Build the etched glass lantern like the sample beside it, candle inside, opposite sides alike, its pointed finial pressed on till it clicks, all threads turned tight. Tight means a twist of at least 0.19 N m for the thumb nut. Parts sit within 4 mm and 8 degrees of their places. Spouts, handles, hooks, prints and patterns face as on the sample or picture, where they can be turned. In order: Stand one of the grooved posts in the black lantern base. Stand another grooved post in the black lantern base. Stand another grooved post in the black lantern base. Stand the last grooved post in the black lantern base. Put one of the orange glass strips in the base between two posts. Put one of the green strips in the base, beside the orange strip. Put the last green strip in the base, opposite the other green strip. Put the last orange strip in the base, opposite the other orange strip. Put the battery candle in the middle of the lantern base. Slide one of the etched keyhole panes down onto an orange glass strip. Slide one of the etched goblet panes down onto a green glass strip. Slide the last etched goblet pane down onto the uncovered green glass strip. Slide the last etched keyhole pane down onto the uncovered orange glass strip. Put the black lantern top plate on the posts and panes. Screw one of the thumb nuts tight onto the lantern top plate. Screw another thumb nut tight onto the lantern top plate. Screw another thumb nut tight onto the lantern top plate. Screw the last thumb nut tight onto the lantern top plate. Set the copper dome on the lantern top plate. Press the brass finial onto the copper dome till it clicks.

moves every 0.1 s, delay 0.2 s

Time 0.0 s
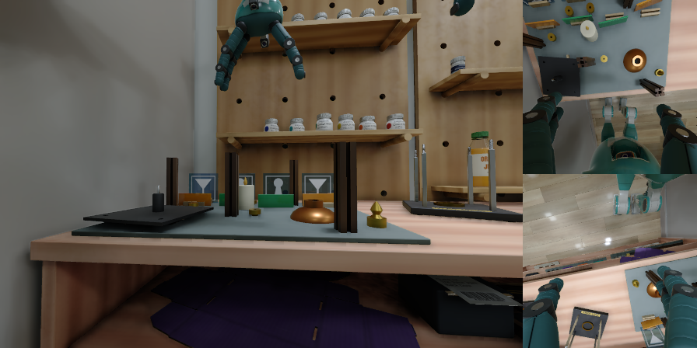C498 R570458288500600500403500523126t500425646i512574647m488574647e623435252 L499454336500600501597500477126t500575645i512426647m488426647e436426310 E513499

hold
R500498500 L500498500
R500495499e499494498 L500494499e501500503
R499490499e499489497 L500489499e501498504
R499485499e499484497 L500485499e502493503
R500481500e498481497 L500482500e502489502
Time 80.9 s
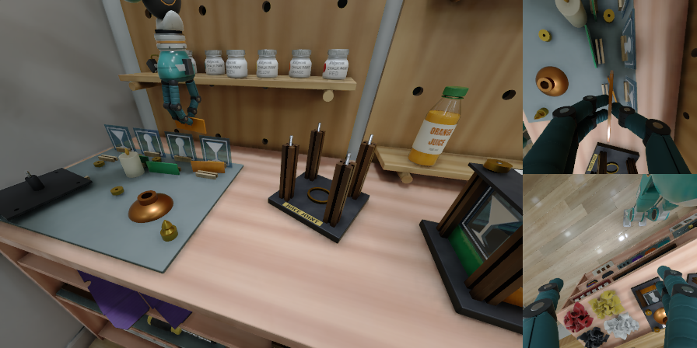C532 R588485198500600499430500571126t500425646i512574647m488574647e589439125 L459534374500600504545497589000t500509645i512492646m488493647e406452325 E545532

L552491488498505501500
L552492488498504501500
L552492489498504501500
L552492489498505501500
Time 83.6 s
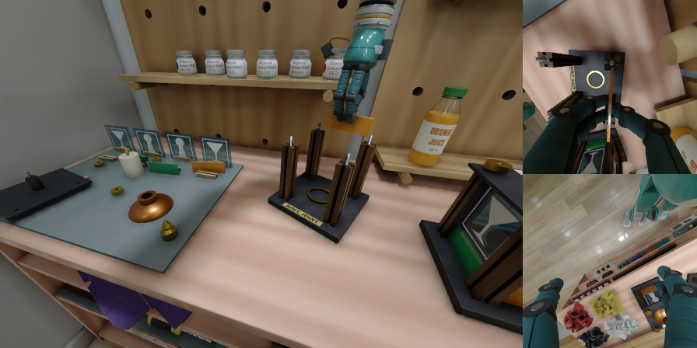C532 R588485197500600500430500571126t500425646i512574647m488574647e589439125 L547528355496600495568506573000t500509645i512492646m488493647e482463328 E545532

hold
hold
hold
L499502500501500499500
L498505500501500498500
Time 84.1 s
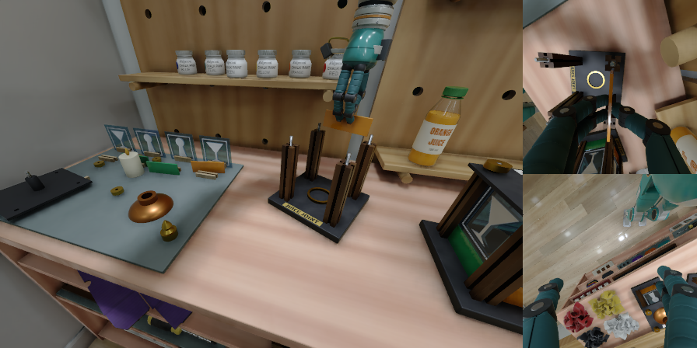C532 R588485197500600500430500571126t500425646i512574647m488574647e589439125 L547528355496600495568506573000t500509645i512492646m488493647e481463328 E545532

L498507500
L499506500501500499500
L500504499
hold
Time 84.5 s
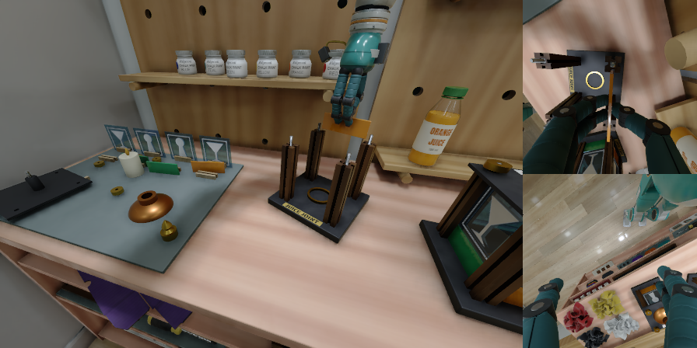C532 R587485198500600500430500571126t500425646i512574647m488574647e589439125 L546530355498600496568504573000t500509645i512492646m488493647e479464329 E545532

hold
hold
L500502500
L500504500500501499500
L500506500
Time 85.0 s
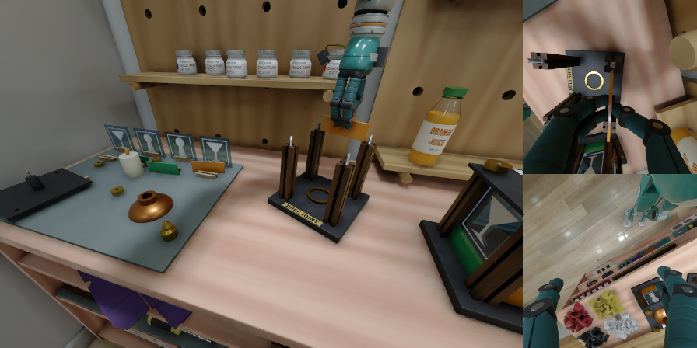C532 R588485198500600500430500571126t500425646i512574647m488574647e589439125 L546531355498600497568504573000t500509645i512492646m488493647e479464329 E545532

L500506500
L500505500
L500502500
hold
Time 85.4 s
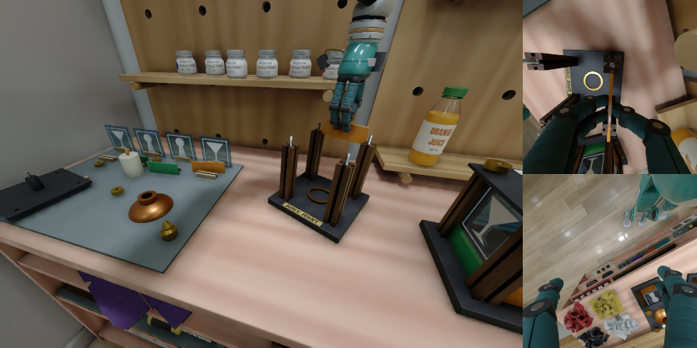C532 R588485198500600500430500571126t500425646i512574647m488574647e589439125 L546533355499600497569503573000t500509645i512492646m488493647e478465329 E545532

Lt500487494i500511495m500513494
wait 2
L500506500t500489495i500509496m500511495
L500513500t500491496i500507497m500509496
L499520499502500498500t500493497i500506498m500508497
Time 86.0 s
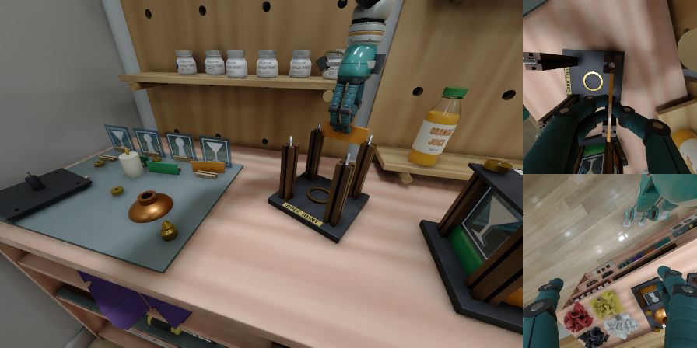C532 R588485197500600500430500571126t500425646i512574647m488574647e589439125 L546534355499600497569503573000t500509645i512492646m488493646e478466329 E545532

L499524499505499495500t500494497i500505498m500507497
L498526499508499492500t500494498
L497527498511500490500t500495498i500505498m500506498
L497526498512500489500i500504498
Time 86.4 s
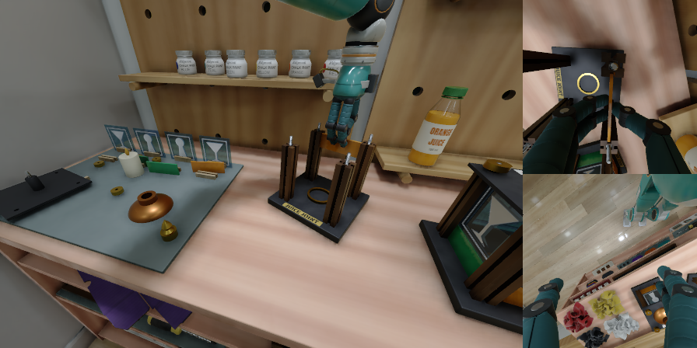C532 R587485198500600500430500571126t500425646i512574647m488574647e589439125 L546544355505600504568494573000t500509645i512492646m488493647e474469331 E545532

L498527497511500489500m500505498
L498527497509500491500i500503499e487507504
L498526498507500493500e493508502
L499525499i500502499m500504498
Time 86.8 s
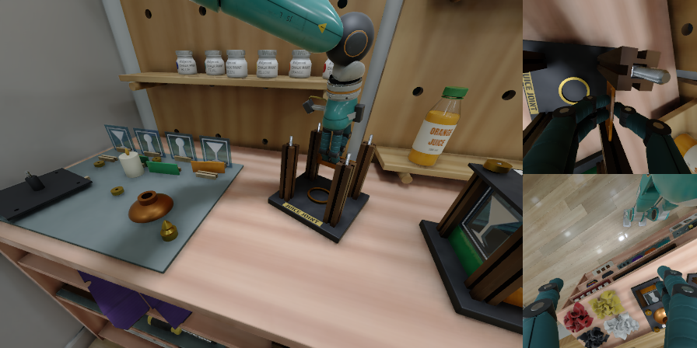C532 R588485198500600500430500571126t500425646i512574647m488574647e589439125 L546555354520596520566472570001t500511646i512493646m488493647e465472334 E545532

L499522499
L499517499
L499511500500500500500m500503499
Lt500493497
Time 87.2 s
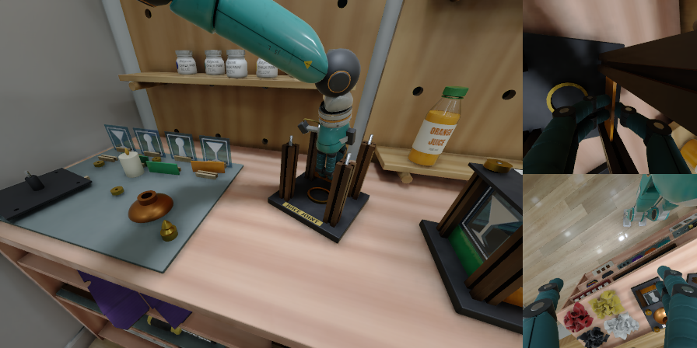C532 R588485198500600500430500571126t500425646i512574647m488574647e589439125 L546564354523595523565468569001t500511646i512493646m488493646e466477333 E545532

hold
hold
Lt500497499i500501500m500502500
Lt500500501i500501500m500501500
Lt500501500i500498500m500499500
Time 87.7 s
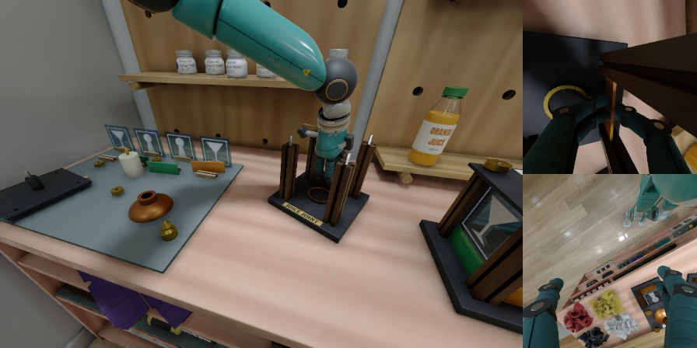C532 R588485198500600500430500571126t500425646i512574647m488574647e589439125 L546566354523594523565467569002t500512646i512493646m488493647e466478333 E545532

L500500500t500502500i500497500m500497500
L500500500t500503499i500495500m500495500
Lt500505499i500494500m500493500
Lt500503499
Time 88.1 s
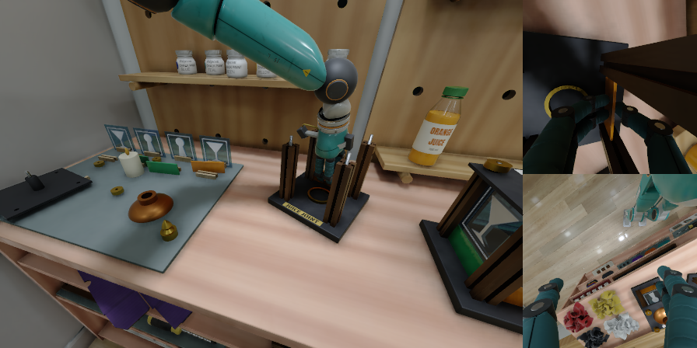C532 R588485198500600500430500571126t500425646i512574647m488574647e589439125 L546566354523595523565468569007t500514646i512490646m488491647e466478333 E545532

Lm500496500
Lt500499500i500498501
hold
hold
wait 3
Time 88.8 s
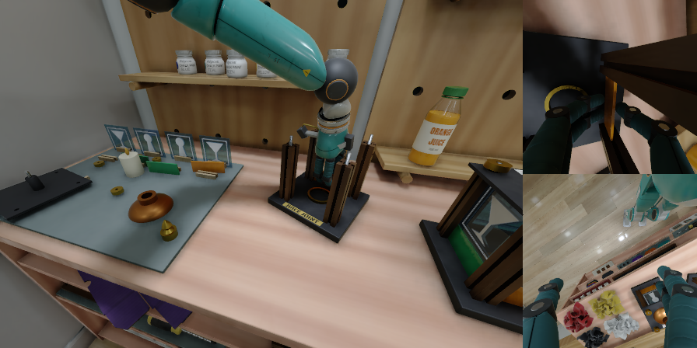C532 R588485197500600500430500571126t500425646i512574647m488574647e589439125 L546566354523595523565468569015t500516646i512484647m488485647e466478333 E545532

L500494500
L500486500
L501472500
L500461500
L500452501
